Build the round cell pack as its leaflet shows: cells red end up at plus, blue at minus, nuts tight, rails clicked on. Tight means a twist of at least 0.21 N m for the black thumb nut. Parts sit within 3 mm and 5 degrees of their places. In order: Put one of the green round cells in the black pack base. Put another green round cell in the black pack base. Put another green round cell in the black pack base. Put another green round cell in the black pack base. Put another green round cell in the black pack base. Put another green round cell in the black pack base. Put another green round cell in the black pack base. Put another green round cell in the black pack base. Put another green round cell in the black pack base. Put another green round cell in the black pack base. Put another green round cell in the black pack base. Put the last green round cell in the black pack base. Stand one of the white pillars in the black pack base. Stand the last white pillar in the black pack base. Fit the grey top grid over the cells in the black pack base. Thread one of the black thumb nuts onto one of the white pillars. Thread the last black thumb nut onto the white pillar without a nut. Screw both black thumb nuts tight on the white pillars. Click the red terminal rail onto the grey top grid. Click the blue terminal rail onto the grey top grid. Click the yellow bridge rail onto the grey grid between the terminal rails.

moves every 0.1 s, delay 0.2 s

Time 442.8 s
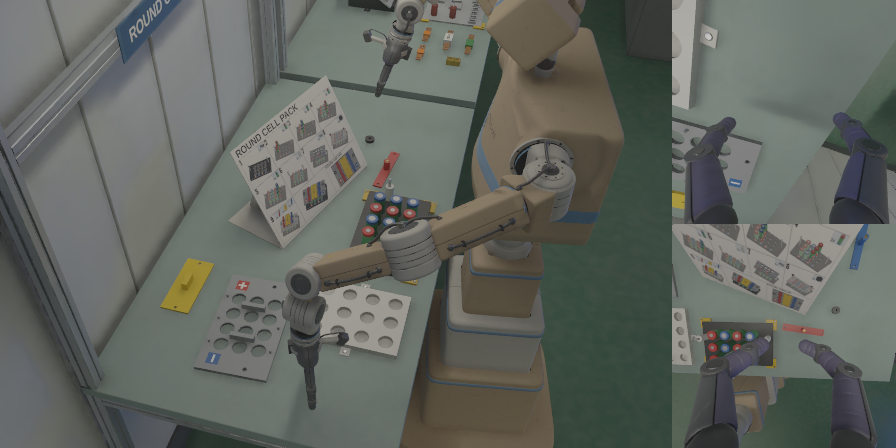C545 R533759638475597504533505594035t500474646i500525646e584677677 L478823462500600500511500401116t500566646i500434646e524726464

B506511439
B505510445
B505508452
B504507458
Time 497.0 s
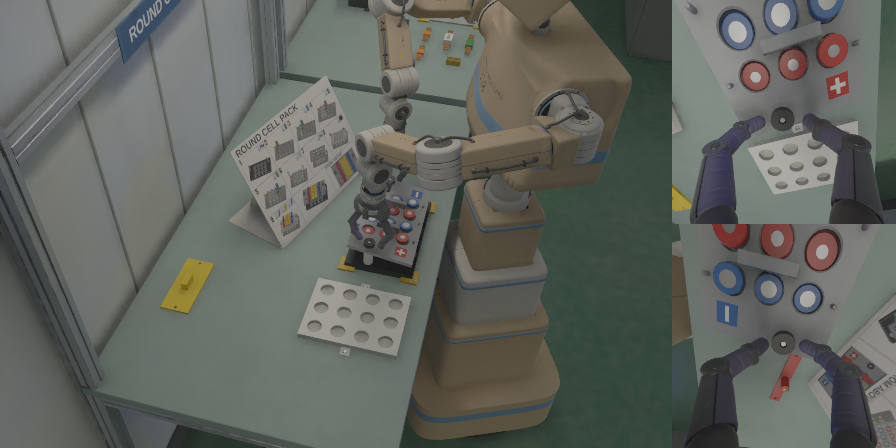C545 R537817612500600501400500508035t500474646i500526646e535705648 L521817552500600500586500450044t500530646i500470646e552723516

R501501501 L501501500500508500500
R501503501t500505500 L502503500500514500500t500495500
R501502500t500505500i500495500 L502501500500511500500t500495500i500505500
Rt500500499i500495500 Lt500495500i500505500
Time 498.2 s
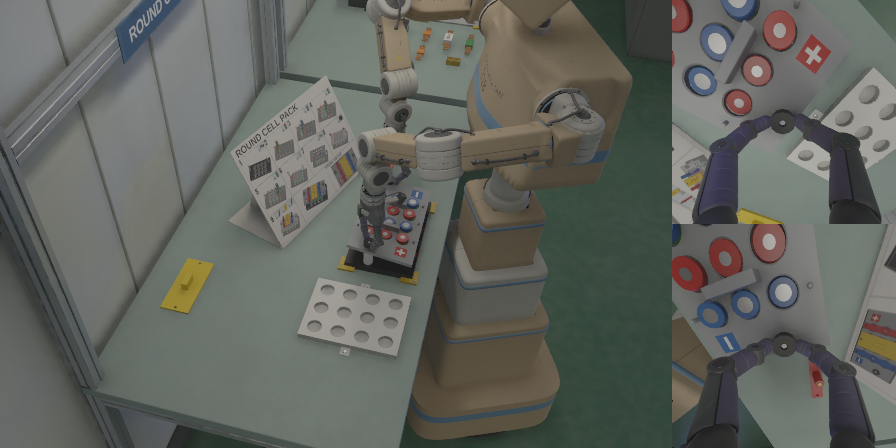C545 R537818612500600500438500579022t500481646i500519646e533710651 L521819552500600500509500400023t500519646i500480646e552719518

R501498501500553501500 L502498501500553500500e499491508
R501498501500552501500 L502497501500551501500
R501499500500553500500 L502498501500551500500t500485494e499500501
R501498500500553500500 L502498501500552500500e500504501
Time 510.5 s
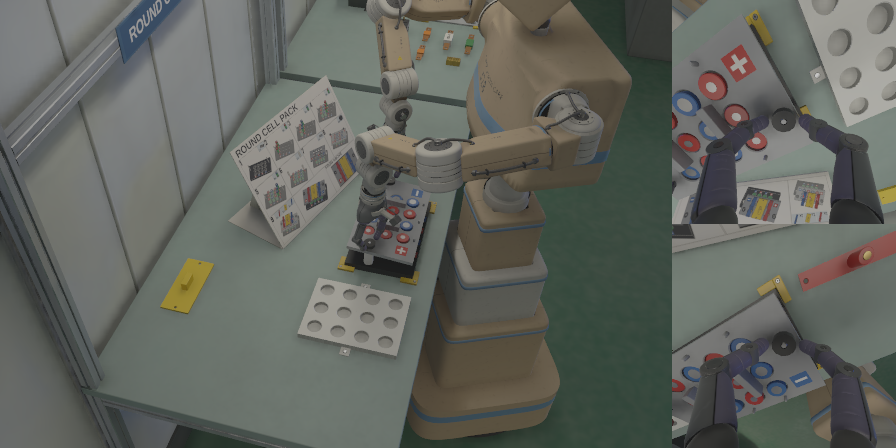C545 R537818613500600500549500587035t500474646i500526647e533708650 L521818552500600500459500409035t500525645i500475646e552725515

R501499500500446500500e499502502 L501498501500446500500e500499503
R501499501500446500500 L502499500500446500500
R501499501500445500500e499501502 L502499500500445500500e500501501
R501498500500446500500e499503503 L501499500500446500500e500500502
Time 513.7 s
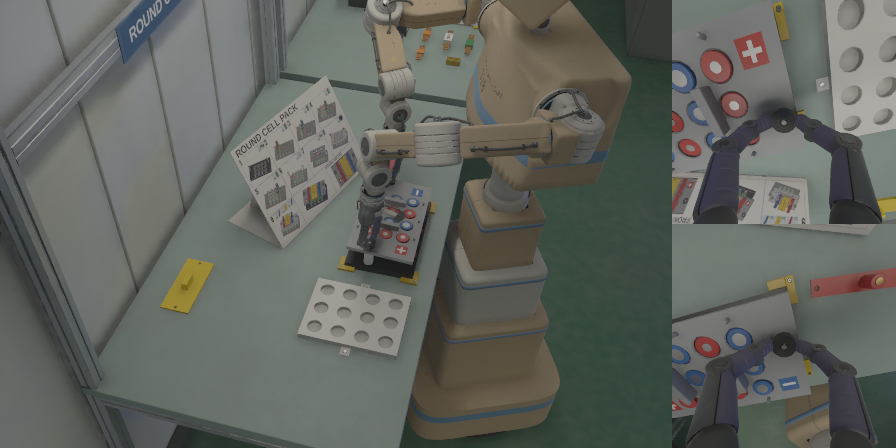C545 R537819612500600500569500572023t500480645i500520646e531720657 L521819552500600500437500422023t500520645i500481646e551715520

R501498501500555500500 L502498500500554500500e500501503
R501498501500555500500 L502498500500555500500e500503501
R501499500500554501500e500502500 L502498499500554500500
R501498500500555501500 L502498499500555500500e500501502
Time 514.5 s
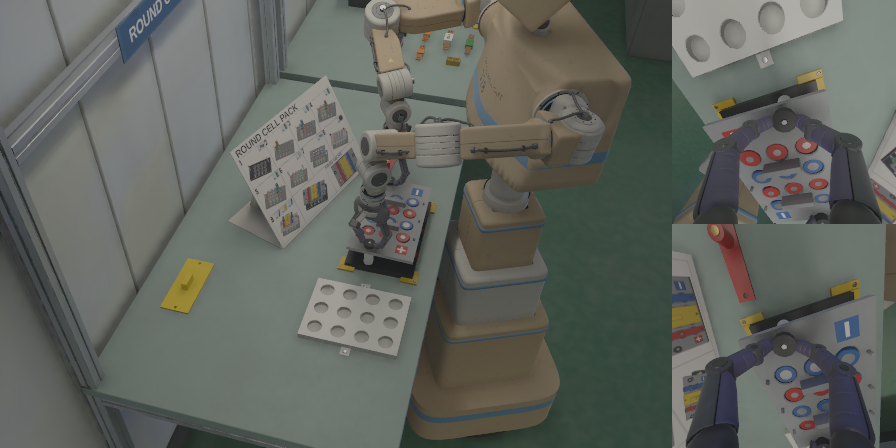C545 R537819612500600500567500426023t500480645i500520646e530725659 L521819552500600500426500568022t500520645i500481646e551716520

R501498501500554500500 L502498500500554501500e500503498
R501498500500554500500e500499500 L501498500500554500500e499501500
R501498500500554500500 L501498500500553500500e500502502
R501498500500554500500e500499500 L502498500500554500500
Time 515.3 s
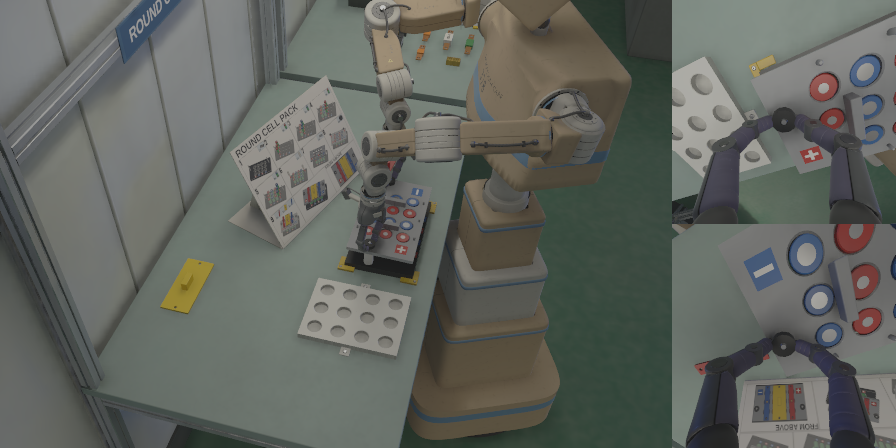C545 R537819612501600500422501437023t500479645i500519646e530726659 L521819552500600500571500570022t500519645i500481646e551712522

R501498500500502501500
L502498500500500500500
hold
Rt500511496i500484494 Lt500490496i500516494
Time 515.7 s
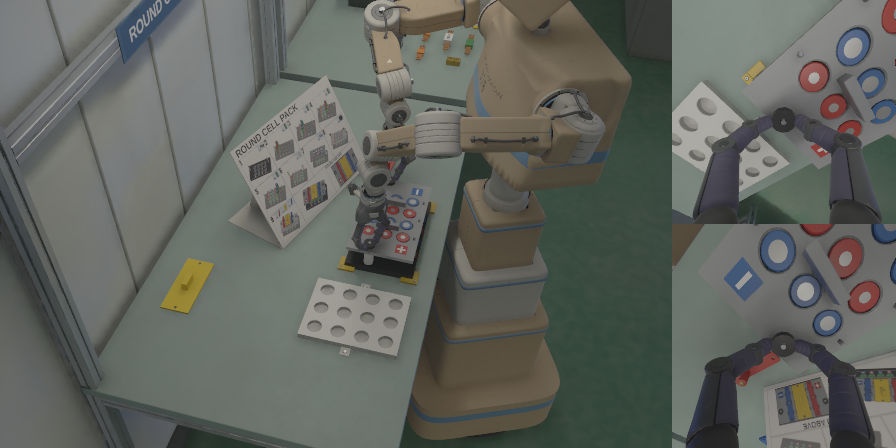C545 R537819612500600500416500446023t500479646i500519646e531727659 L521819552500600500578500562022t500519645i500481646e551712523

R501497501500499500500t500504499i500494498 L502497500t500496499i500506498
R501497501500496500500t500499500i500501500 L502496501500495500500t500501500i500499500
R502497501500477500500t500497500i500503500 L501497501500476500500t500503500i500497500
R502497500500458500500t500496500i500504500e500489496 L501497500500456500500t500505500i500496500
R501498500500449500500 L501498500500448500500
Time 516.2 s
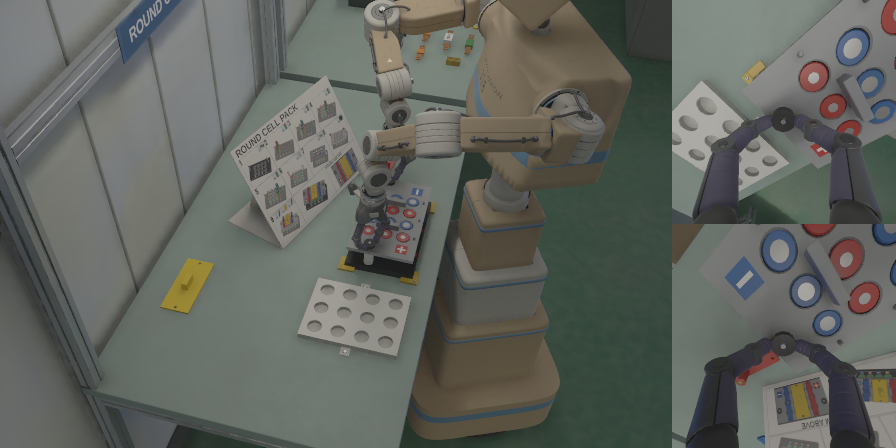C545 R537819613500600500425500433028t500477646i500522647e530726659 L521819552500600500568500574027t500521646i500478647e551712522

R501499500500447500500t500499500i500502500 L502499500500446500500
R501499501500446500500i500502500e500489494 L501499500499445500500t500501500
R501499501500446500500t500499500 L501499500499444500500t500501500i500499500
R501498500500448500500t500499500 L501499500500446500500t500501500
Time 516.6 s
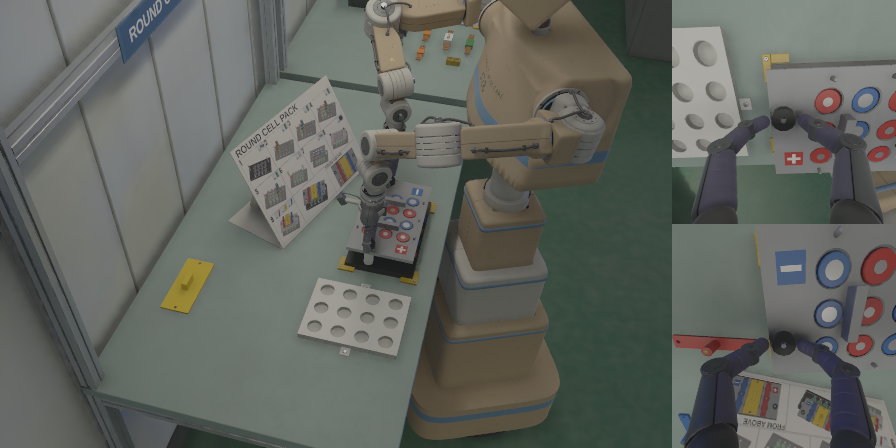C545 R537819612500600500495500400033t500475646i500524647e531721657 L521819552500600500494500600034t500525646i500475647e552717519

R501498500500446500500i500501500 L501498500500445500500
R501499501500446499500e502488494 L502498500500446500500t500501500
R501499501500447500500 L502499501500446500500
R502498500500446500500 L501499501499445500500
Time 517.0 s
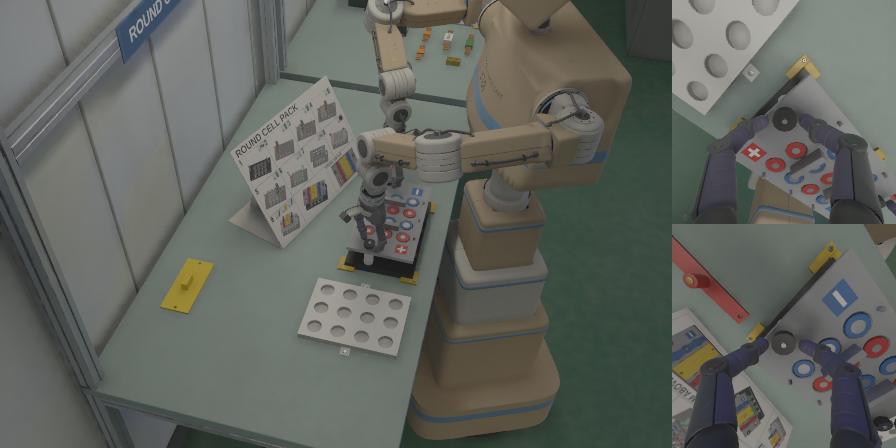C545 R537819612500600500560500420035t500474646i500525647e531716655 L521819552500600500430500571035t500526646i500474647e552723516

R501498500500446500500 L501499500499445500500e500506502
R501499501500446500500 L502499501500445500500e500502501
R502499501500447500500 L501498501500446500500e500499502
R501498500500446500500 L501498501500445500500e499500503
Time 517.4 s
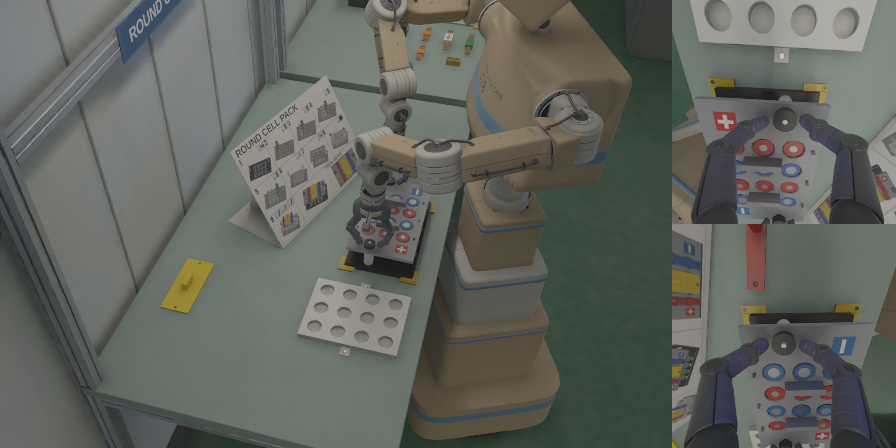C545 R537819613500600500600500497035t500474646i500526647e532712652 L521819552500600500401500488036t500526646i500474647e552726515

R501498500500447500500e501497498 L501498500500445500500e500502501
R501499501500447500500e498504504 L502499500500445500500e500501501
R501499501500446500500 L501499500500445500500e499498503
R501499501500447500500e500501501 L501498501500446500500e499498504
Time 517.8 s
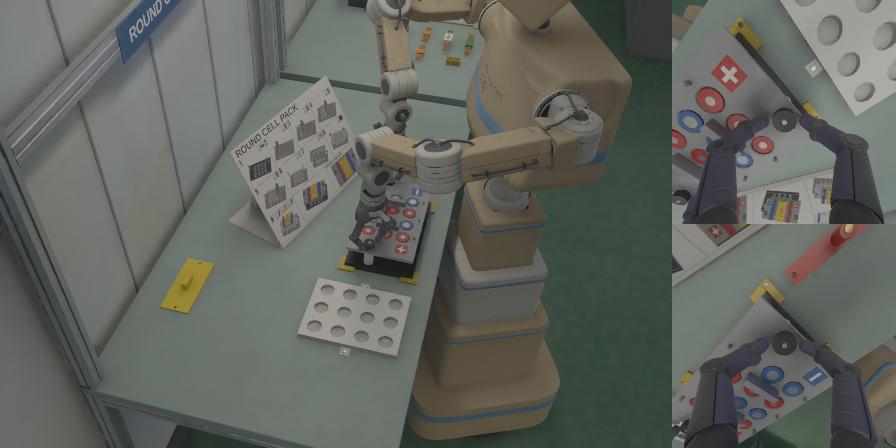C545 R537819612500600500571500571035t500474646i500526647e533710651 L521819552500600500443500418036t500526646i500474647e552726515

R501498500500447500500 L501498501500446500500
R501499501500448500500e499502502 L502499501500447500500e500503501
R501498500500446500500 L502499500500445500500e499500502
R501499500500447499500e499502501 L501498500500446500500e499499502
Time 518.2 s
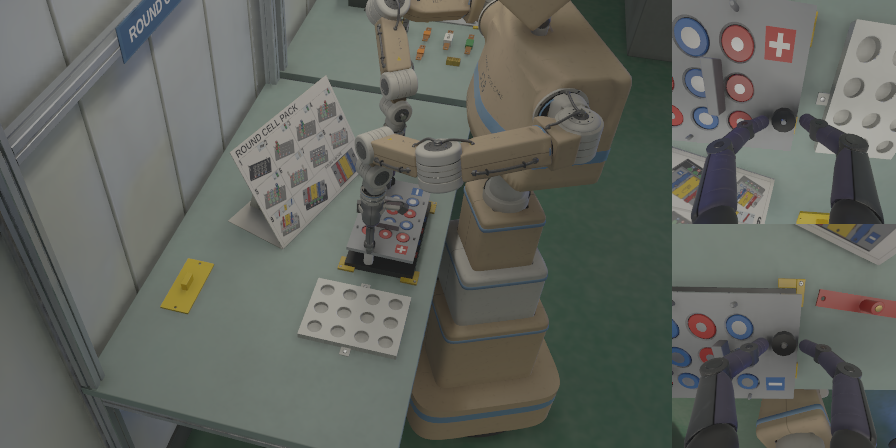C545 R537819612500600501508499600035t500474646i500526647e533710650 L521819552500600500511500401036t500526646i500474647e552726515

R501499500500446499500 L501498500500445500500e500499502
R501499501499447500500e499501502 L501498501500446500500e500502501
R501498501499450500500 L502499501500445500500e500503501
R502499501500469500500 L502499500500445500500
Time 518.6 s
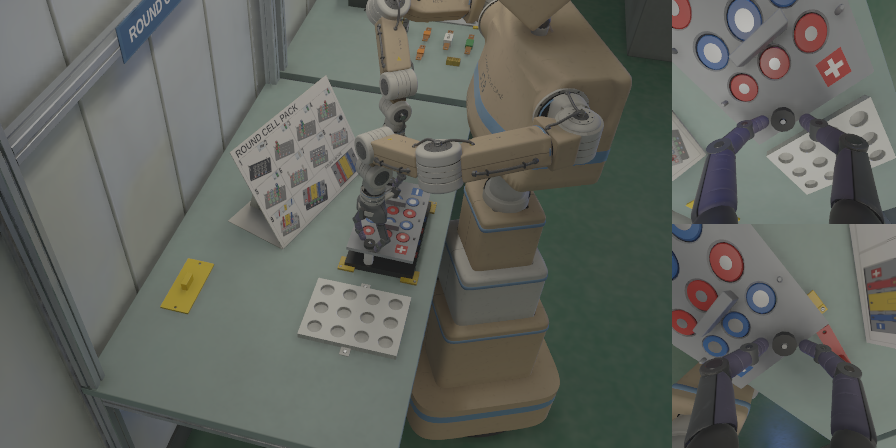C545 R537819612500600501434500575035t500474646i500526647e533709650 L521819552500600500580500439036t500526646i500474647e552726516

L501498500500450500500e501506500
R501499500500498500500 L501499500500468500500
L501499501500488500500
hold
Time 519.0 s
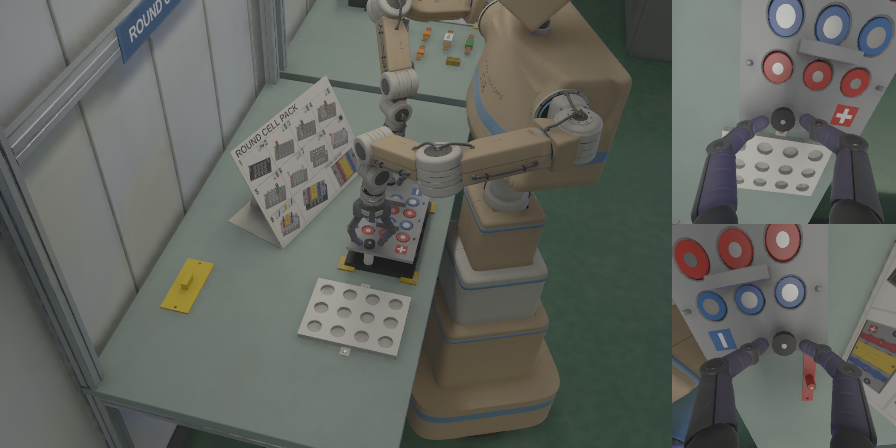C545 R537819612500600500411500545035t500474646i500526647e534708649 L521819552500600500599500511036t500526646i500474647e553727515

hold
R501500501t500505500i500495500 L501499500t500496500i500505500
R501501501 L501501500
Ri500495500 Lt500496500i500505500
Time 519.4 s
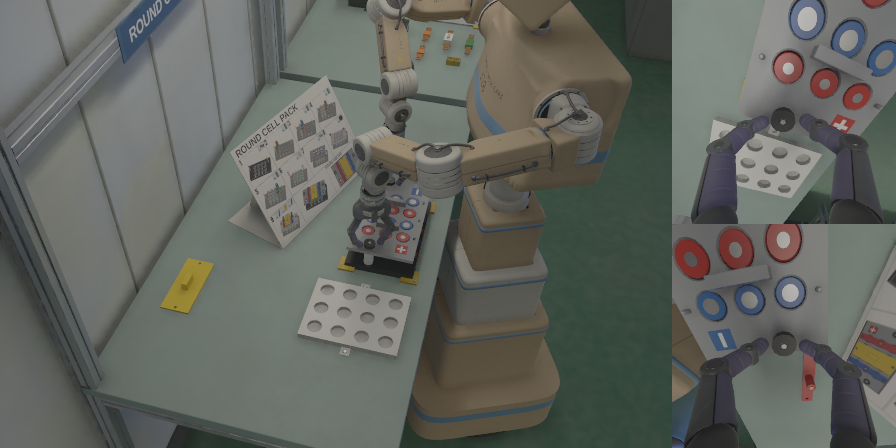C545 R537819613500600500411500545031t500476646i500524647e534708650 L521819552500600500599500515032t500524646i500476647e553728515

Rt500505500i500495500 Lt500496500i500501500
Rt500500501i500495500 Lt500496500
R501499500500504500500t500501500i500498500 L502499500500504500500t500497499i500507498
R501499501500522500500t500510496i500485494 L502499500500521501500t500488496i500521492
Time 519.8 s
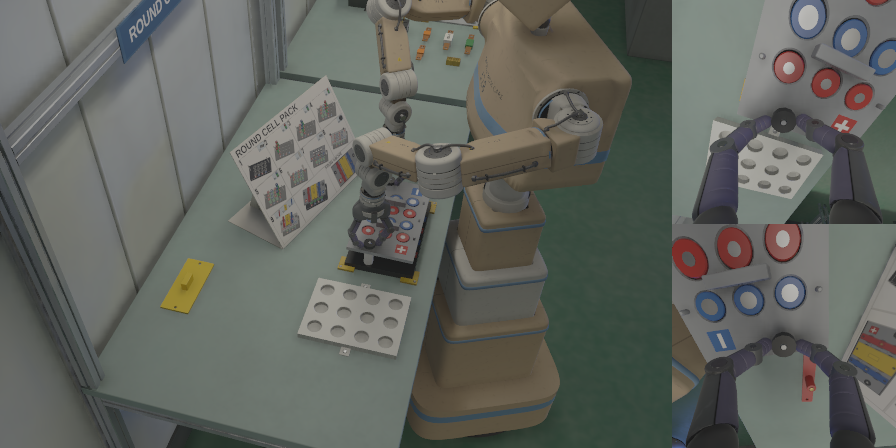C545 R537819612500600500411500546025t500478647i500520647e534709649 L521820552500600500599500514027t500521646i500477647e553728515

R501499501500542500500t500519491i500473487 L501498501500540501500t500480491i500534484
R501499501500551501500t500525488i500465481 L502498501500549500500t500480491
R502498501500552501500 L502498501500550500500t500480490i500533483e497488506
R501498501500552500500 L502498501500551500500t500479490i500534482
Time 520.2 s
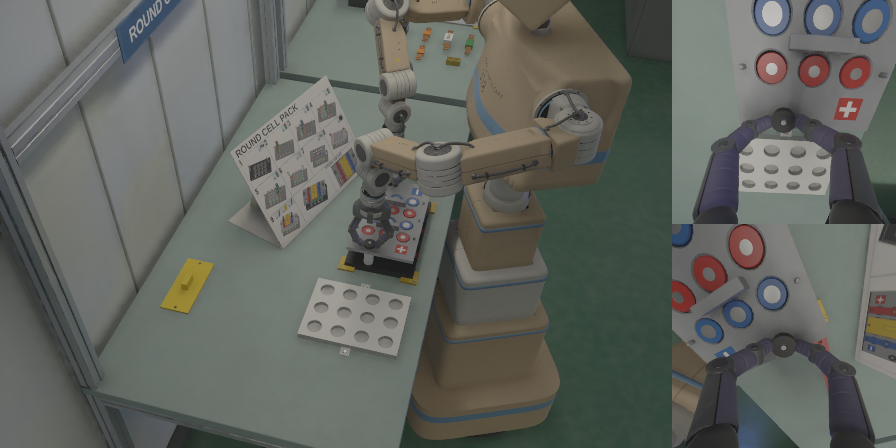C545 R537820612500600500454500589021t500481645i500519646e532712652 L521820552500600500590500457022t500519645i500480646e552726515

R501498500500552500500 L502498501500551500500
R501498500500553501500 L502498501500550500500
R501498500500553501500 L503497501499550500500
R501498500500553500500 L503498501499551500500e497489509
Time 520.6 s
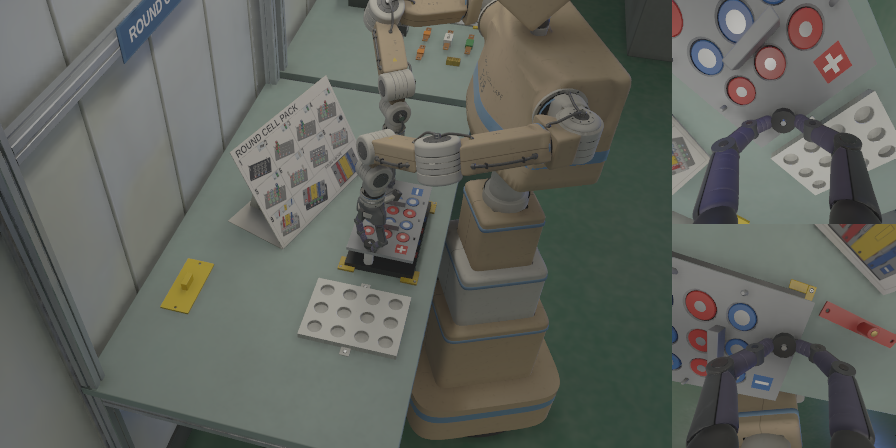C545 R537820613500600500521500598021t500481645i500519646e531717655 L521820552500600500544501410022t500519645i500481646e552721517

R501498500500553500500 L503498501500551500500
R501498500500553500500 L503497501500551500500
R502498500500550500500 L503497500500551500500
R501498500500531500500 L503498500500551500500e500499504
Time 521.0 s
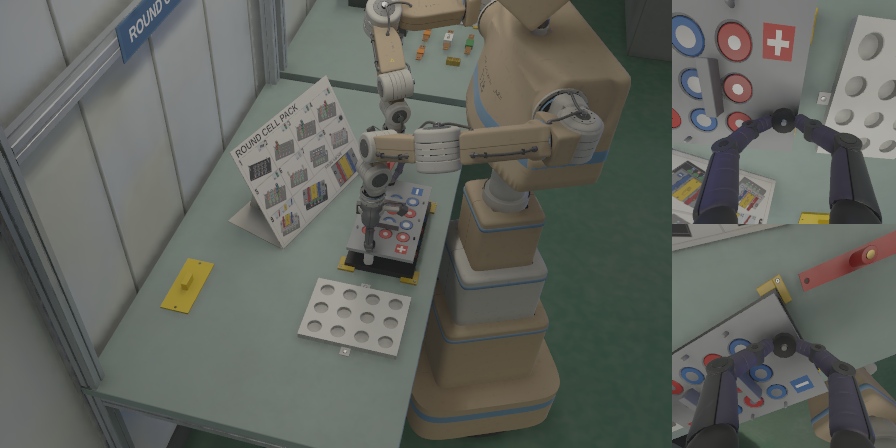C545 R537820613500600500585499553021t500481645i500519646e531723658 L521820552499600500469500405022t500519645i500481646e551716519

R501498500 L503498500499551500500
R501498500500502501500 L503497500499551500500e499502501
L503497499500550500500e500504498
L502498499500551500500
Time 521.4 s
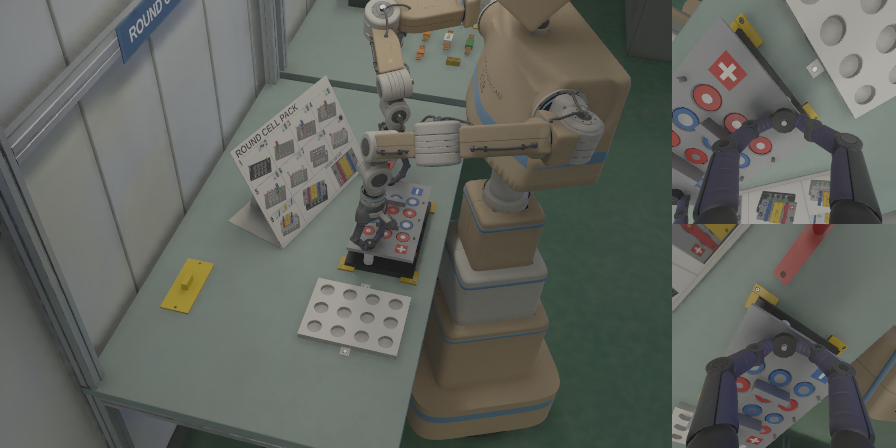C545 R537820613500600500596500527021t500481645i500519646e530725659 L521820552500600500408500462022t500520645i500482646e551715520

L502498499499551500500t500477490i500532484e499501502
L502497499499551500500e500505500
L502497499500547500500
L501497499500529500500
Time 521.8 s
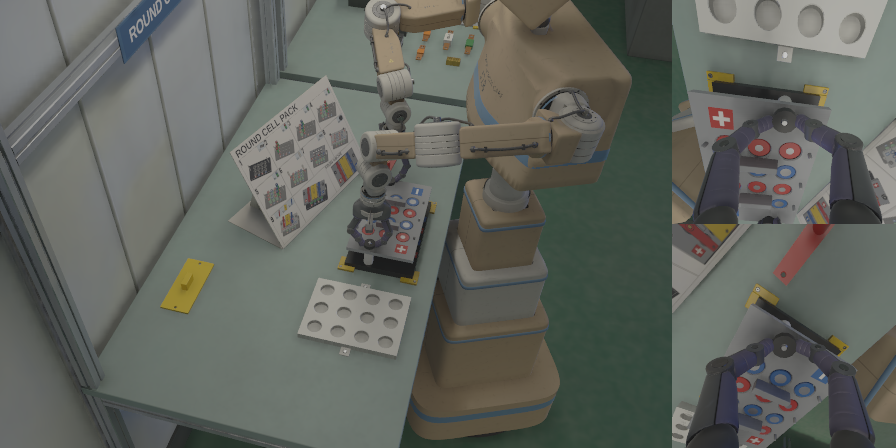C545 R537820613500600500596500527021t500481645i500519646e530725658 L521820552500600500407500536022t500520645i500482646e551716520

hold
hold
hold
R501498500500515500500
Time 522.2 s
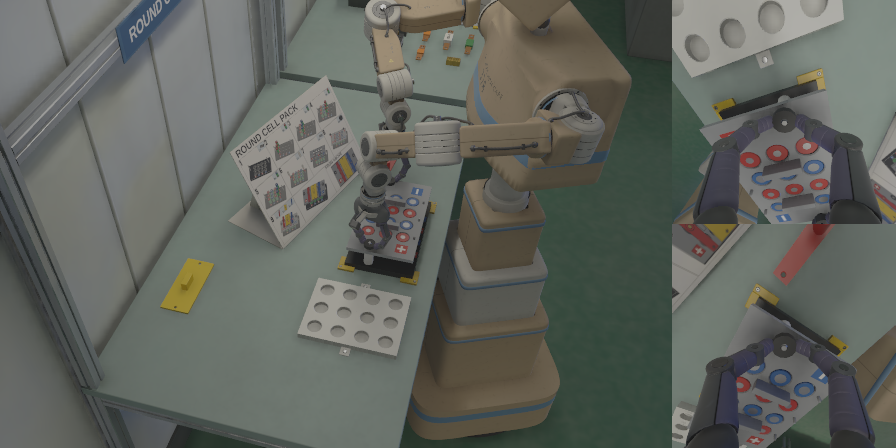C545 R537820613500600500596500527021t500481645i500519646e530725658 L521820552500600500414500551022t500520645i500482646e551715521

R501498500500530500500
R501498500500535500500
R501498500500536500500e500498499
R501498500500535500500e500494496
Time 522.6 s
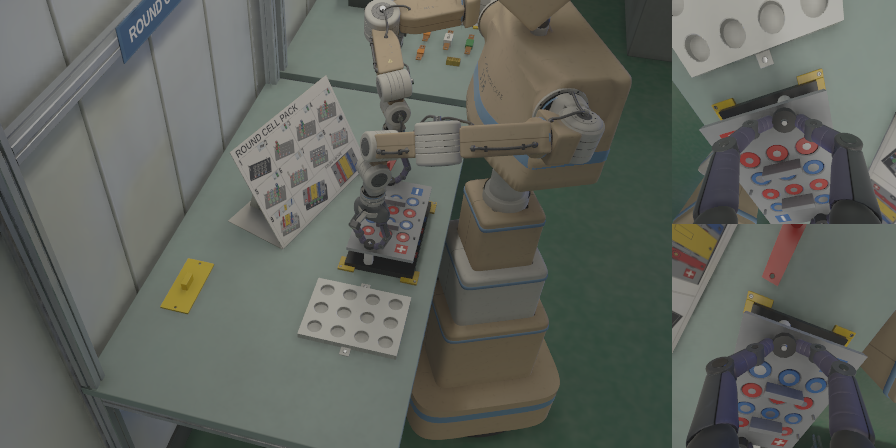C545 R537820613500600500600500492021t500481645i500519646e530727659 L521820552500600500414500551022t500520645i500482646e551715521

R501497500500536501500
R501498500500536500500
R501498500500536500500e500498497
R501498500500536500500
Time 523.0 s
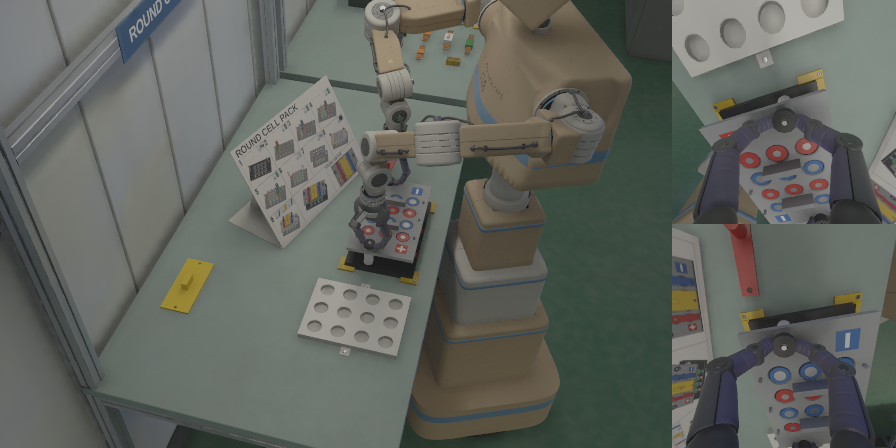C545 R537820613500600500582500443021t500481645i500519646e530727659 L521820552500600500414500551022t500520645i500482646e551715521

R501497500500536500500e500500498
R501497500500536500500e500497497
R501498500500536500500
R501498500500536500500e500502499
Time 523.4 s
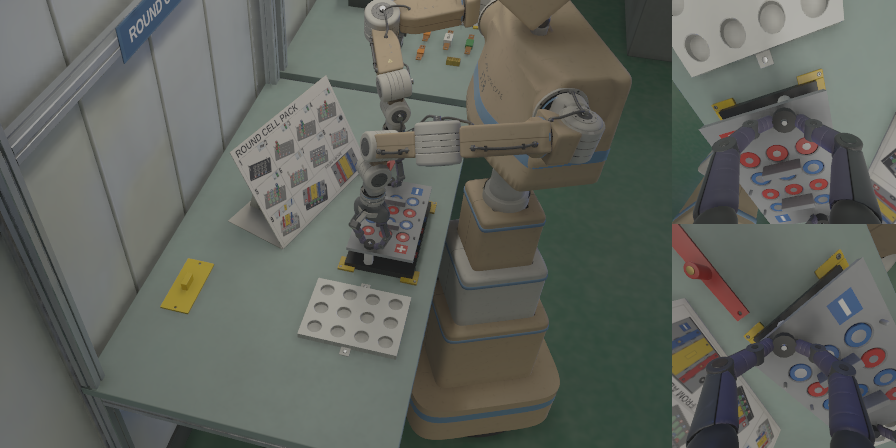C545 R537820613500600500541500409021t500481645i500519646e530726659 L521820552500600500414500551022t500520645i500482646e551715521

R501497500501535500500e500497499
R501497500501536501500e500496499
R501498500500535501500
R501498500500527500500
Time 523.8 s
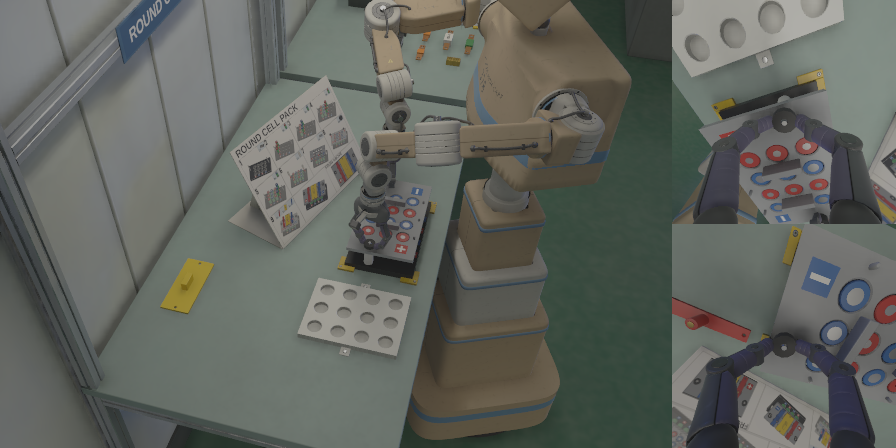C545 R537820613500600500489500401022t500481645i500519646e530725658 L521820552500600500414500551022t500520645i500482646e551715521

R501499500500500500500 L501498500
hold
hold
hold
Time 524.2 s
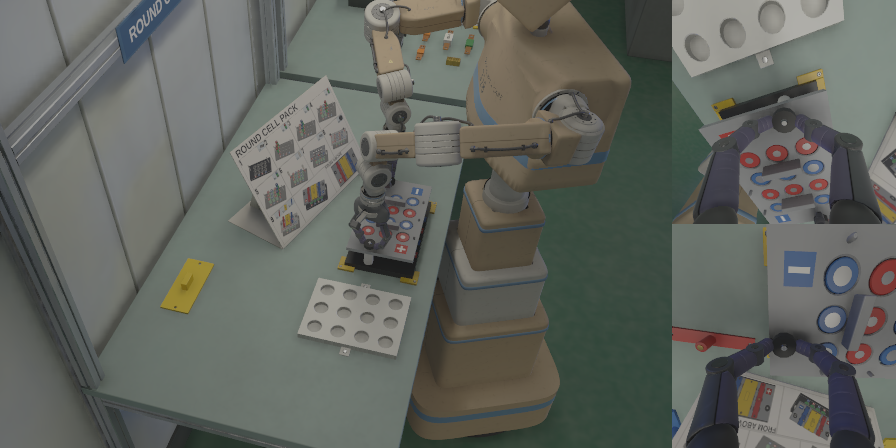C545 R538820612500600500476500403022t500481645i500519646e530726659 L521820552500600500414500551022t500520645i500482646e551715521

hold
L501498500500502500500
L501498500500514500500e500505500
L501498500500527500500
L502498500500533500500e499501499
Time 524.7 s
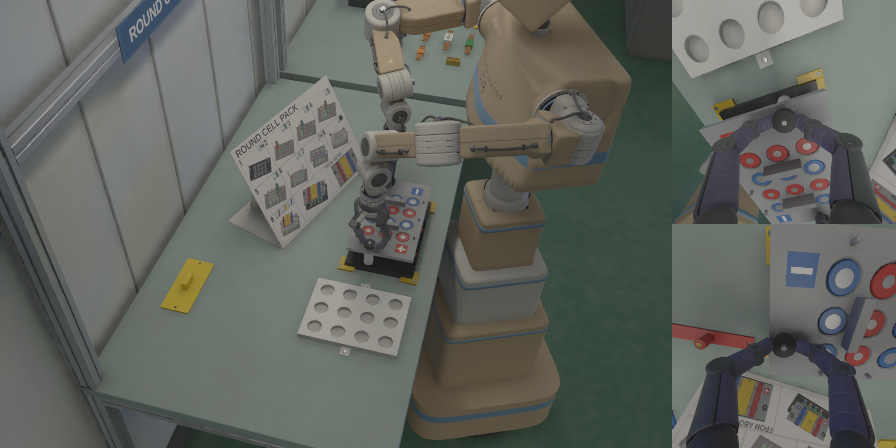C545 R537820612500600500476500403022t500481645i500519646e530726659 L521820552500600500422500563022t500520645i500481646e551716521

L501498500500535500500
L501498500500534500500e499500500
L501498500500534500500
L501498500500534500500e499502499
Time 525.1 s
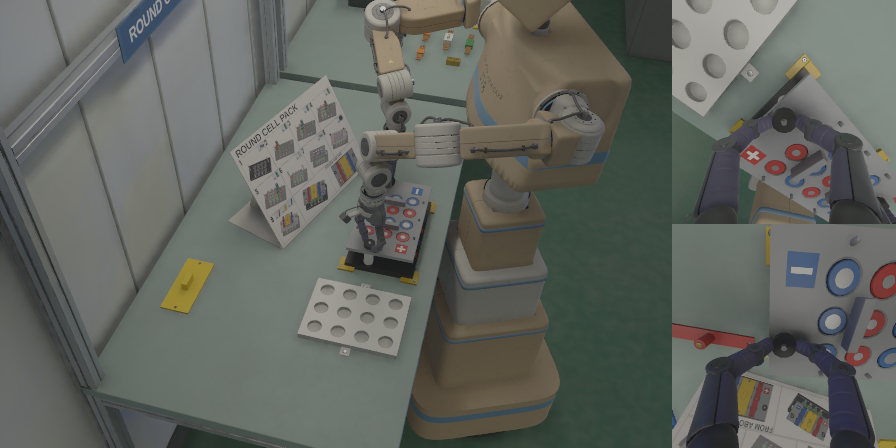C545 R538820612500600500476500403022t500481645i500519646e530726659 L521820552500600500463500593022t500519645i500481646e551716521

L501498501500534500500
L501498501501534500500e500501501
L501498501501535500500e500502500
L501498501500534501500
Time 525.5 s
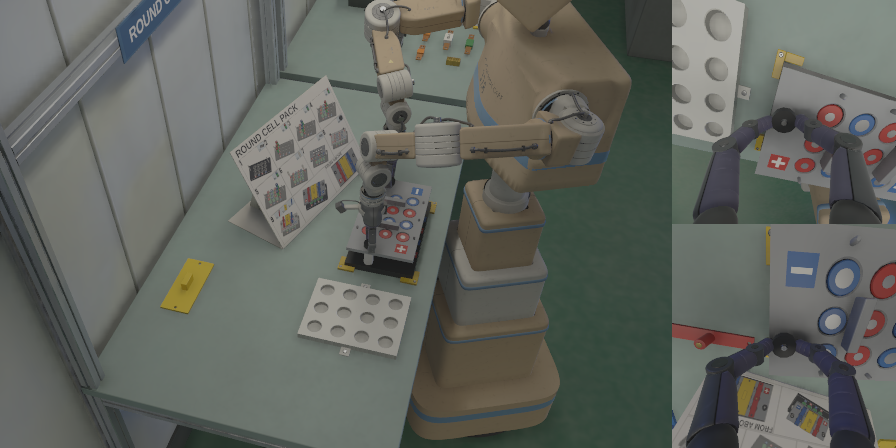C545 R537820612500600500476500403021t500481645i500519646e530726659 L521820552500600500507500600022t500519645i500481646e551716521

L501498501500533501500
L502498501500534500500
L501498501500535500500
L501498501500534500500
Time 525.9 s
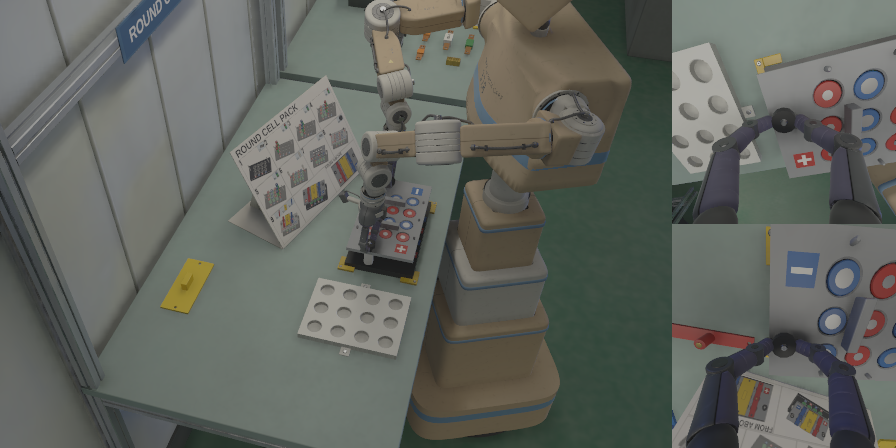C545 R537820612500600500476500403021t500481645i500519646e530726659 L521820552500600500560500580022t500519645i500481646e551714522

L502498501500532500500
L502498501500519500500
L502498501500507500500
hold
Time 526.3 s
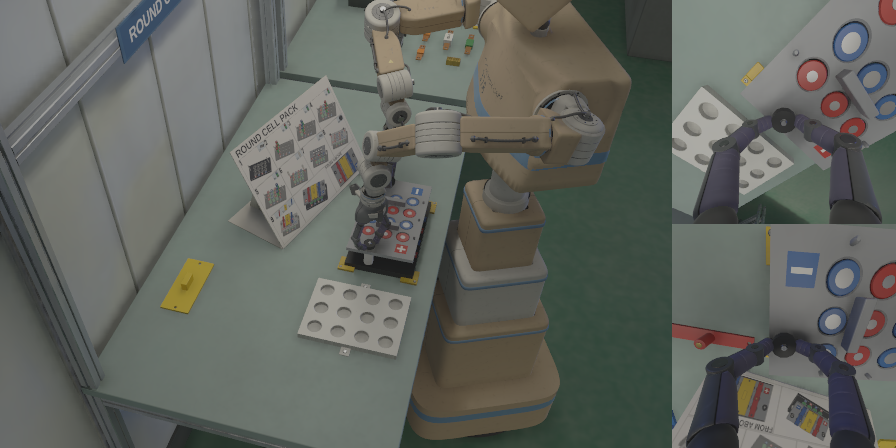C545 R537820612500600500476500403021t500481645i500519646e530726659 L521820552500600500585501553022t500519645i500481646e551712524

hold
Lt500489495i500518493
L502498501501496499500t500501500i500501500
L502498501501477499500t500502500i500498500
L502499501500456500500t500504500i500496500
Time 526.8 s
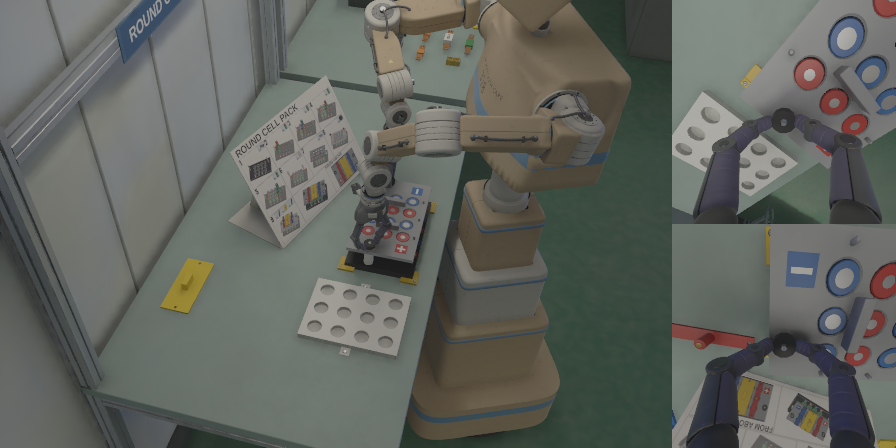C545 R537820612500600500476500403021t500481645i500519646e530726659 L521820552500600500584500554023t500520645i500480646e551712524

L502499500500445500500t500504500
L502499499500444500500
L501499499500444500500t500501500
L501499500500445500500t500501500i500498500
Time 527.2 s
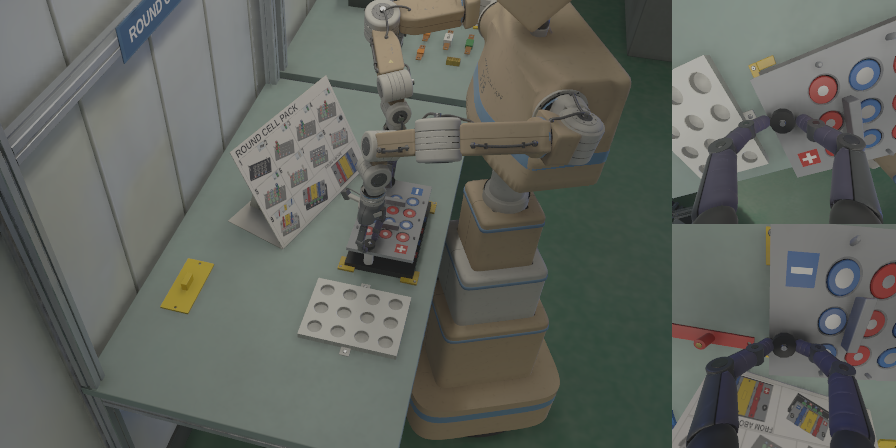C545 R538820612500600500476500403021t500481645i500519646e530726659 L521820552500600500535500593032t500524645i500476647e551716520

L501499500499444500500
L501499500499445500500t500501501
L502499500500444500500t500501501
L502499500500449500500
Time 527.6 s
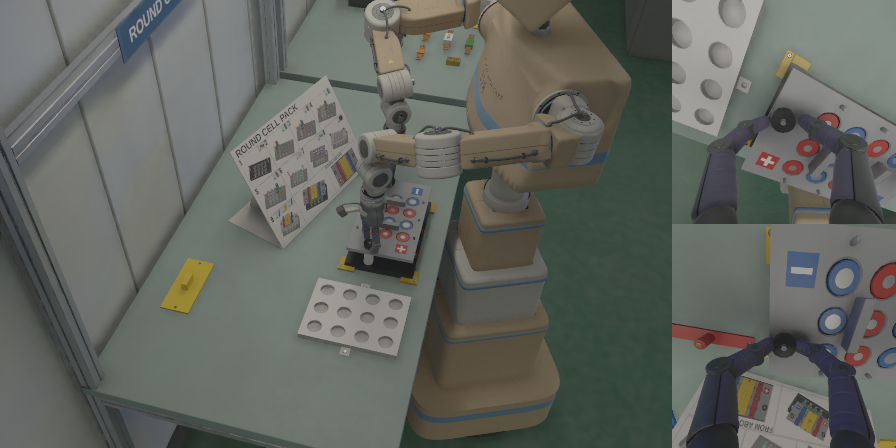C545 R537820612500600500476500403021t500481645i500519646e530726659 L521820552500600500445500584034t500525645i500475647e552722517

L501498500500469500500
L501498500500489500500
hold
hold
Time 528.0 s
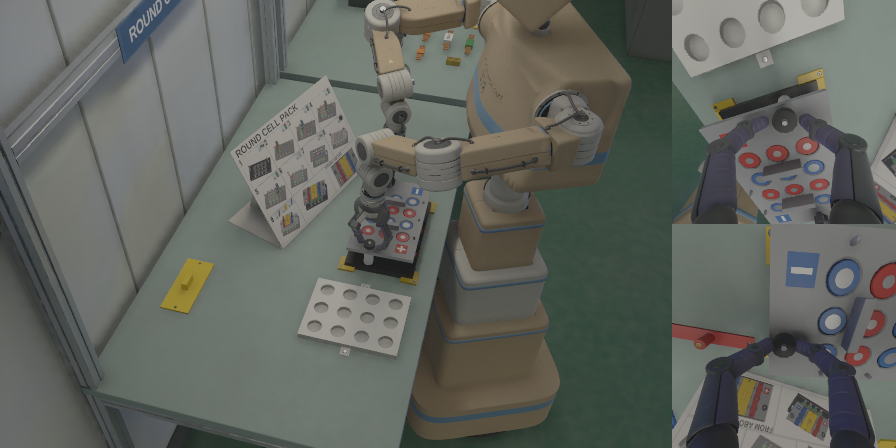C545 R537820612500600500476500403021t500481645i500519646e530726659 L521820552500600500412500548035t500526646i500474647e552725516

Lt500495500i500505500
hold
L502499500t500495500i500505500
Lt500499500i500505500
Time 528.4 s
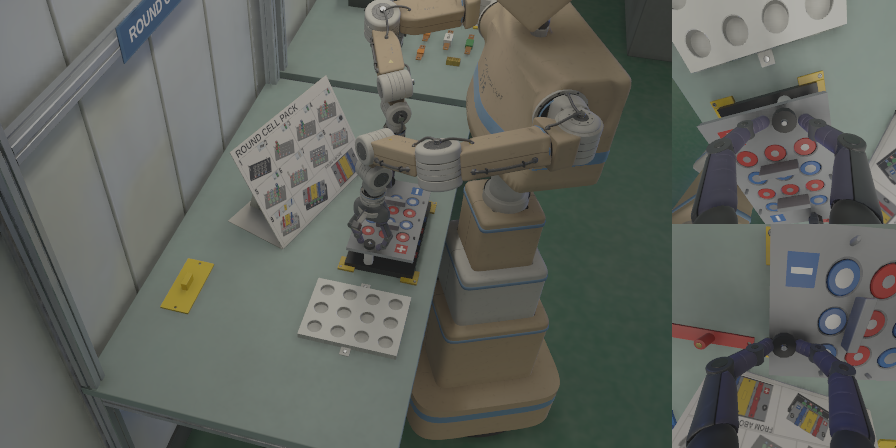C545 R537820612500600500476500403021t500481645i500519646e530726659 L521820552500600500412500547029t500523646i500477647e552725516

Li500505500
Lt500494498i500506498
Lt500484494i500519492
Lt500475490i500530485
Lt500474488i500534482
Lt500474488
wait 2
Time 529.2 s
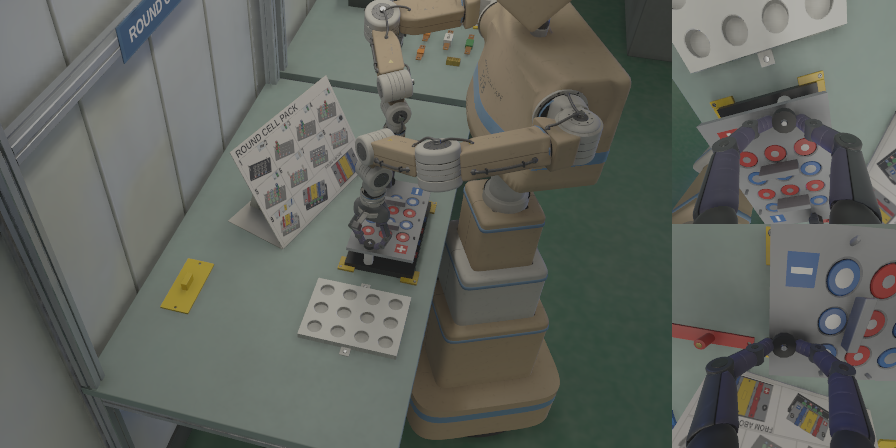C545 R537820612500600500476500403021t500481645i500519646e530726659 L521820552500600500412500547023t500520646i500481646e552725516

L502499500500503500500
L502499500500516500500
L502498500500530500500
L502498500500536500500
L502499500500535500500
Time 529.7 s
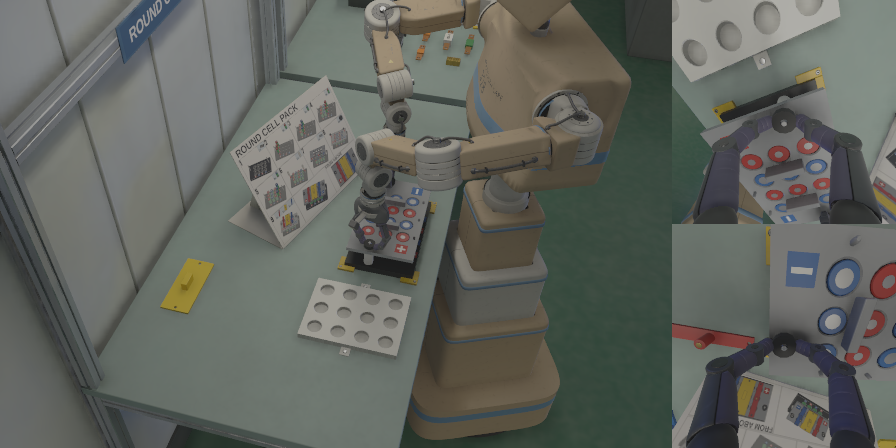C545 R537820612500600500476500403021t500481645i500519646e530726659 L521820552500600500425500566023t500520646i500481646e552724516

L501498500500527500500
L499498499500518501500
L498498498500514501500t500477489
L498498498500512501500
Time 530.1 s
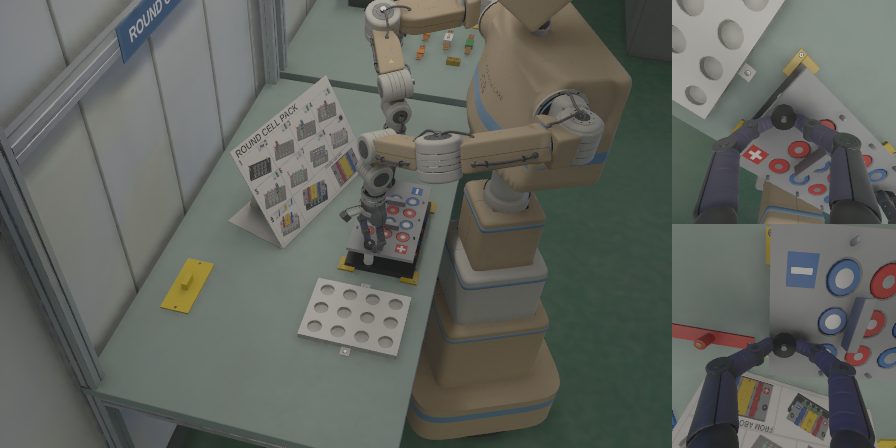C545 R538820612500600500476500403021t500481645i500519646e530726659 L522820553501600500459500591021t500518645i500482646e552722518

L498498498500512501500
R501499500500500500500 L501499500500499500500
hold
hold
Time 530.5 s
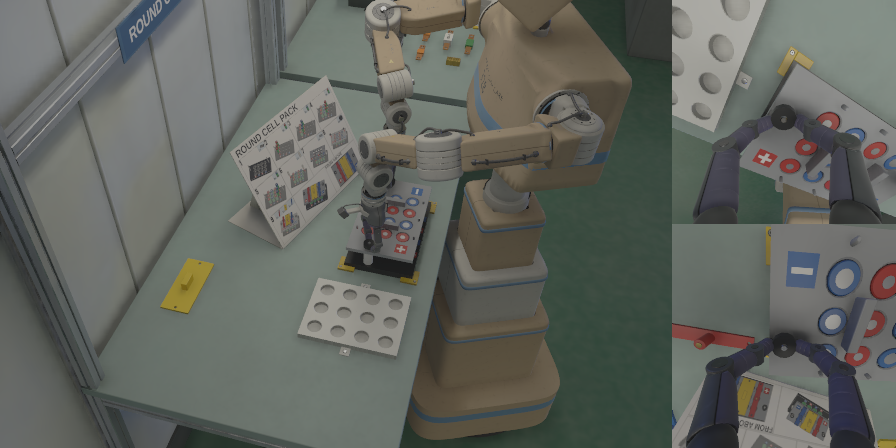C545 R537820612500600500477500403021t500481645i500519646e530726659 L522820553501600500466500594021t500518645i500481646e552721518

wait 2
R501498500t500520492i500470485 L500498499t500481492i500529486
R501497500t500508497i500486495 Lt500492497i500513495
R501492500t500499500i500501500 Lt500501500i500499500
R501487502500499500500t500497500i500503500e499486500 L500497500t500503500i500497500
R503484509500491499500t500496500i500504500e498479506 L500496500t500504500i500496500
